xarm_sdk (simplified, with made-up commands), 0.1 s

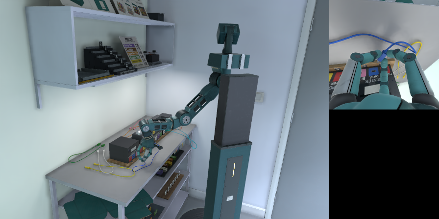R 108 509 894, -1 29 -96, -30 91 28, 13, tips 0 -16 152, 13 8 152, -12 7 151. Base. Camera -1224 914 1671, 88 -36 -30, -37 -93 4
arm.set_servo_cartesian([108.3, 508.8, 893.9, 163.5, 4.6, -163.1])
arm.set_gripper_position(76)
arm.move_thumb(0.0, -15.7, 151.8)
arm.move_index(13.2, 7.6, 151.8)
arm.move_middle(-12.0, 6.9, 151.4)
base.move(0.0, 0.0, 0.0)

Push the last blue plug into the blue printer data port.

arm.set_servo_cartesian([109.8, 505.8, 894.8, 165.2, 4.5, -153.9])
arm.set_gripper_position(2)
arm.move_thumb(0.0, -7.6, 147.9)
arm.move_index(9.6, 1.6, 149.2)
arm.move_middle(-12.2, 3.5, 150.6)
